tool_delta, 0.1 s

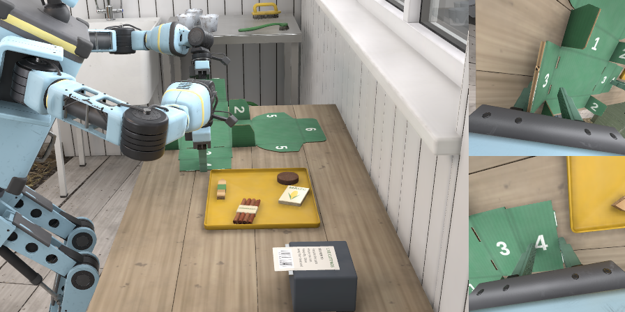R -105 653 1477, -1 100 10, 6 10 -99, 46. L -121 603 1895, 2 90 -44, 5 -45 -89, 45. Base. Camera 669, -1 40 92, 100 3 0

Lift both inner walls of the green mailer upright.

R500497501502500500499 L500484508517500500484 B500500500
